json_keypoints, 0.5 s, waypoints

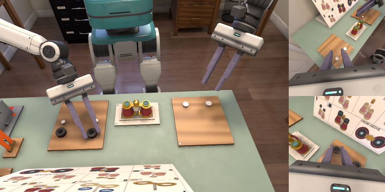R 564 -123 29, 62 26 -74, 39 -92 0, 31. L 496 265 117, 41 -46 -79, -74 -67 0, 34. Base. Camera 890 24 559, -64 5 -76, 11 99 -3
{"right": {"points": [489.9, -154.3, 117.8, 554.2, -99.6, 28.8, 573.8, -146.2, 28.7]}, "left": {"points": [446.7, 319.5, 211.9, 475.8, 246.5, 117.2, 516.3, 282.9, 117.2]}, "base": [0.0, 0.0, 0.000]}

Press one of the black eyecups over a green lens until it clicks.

{"right": {"points": [484.1, -133.6, 185.1, 545.6, -77.8, 96.2, 564.7, -113.6, 96.2]}, "left": {"points": [446.9, 319.4, 212.2, 475.9, 246.3, 117.5, 516.4, 282.8, 117.5]}}
